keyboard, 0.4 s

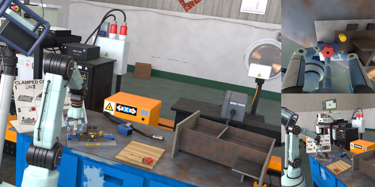R -277 666 1499, -1 100 0, 96 1 -28, 28, tips 0 -24 146, 1 21 140, -19 9 146. Base. Camera 1624, 3 26 96, 99 -13 0

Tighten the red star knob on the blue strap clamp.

> a1 f1 e15 x20 thumb 0 3 -3 index 23 -6 14 middle 1 2 0
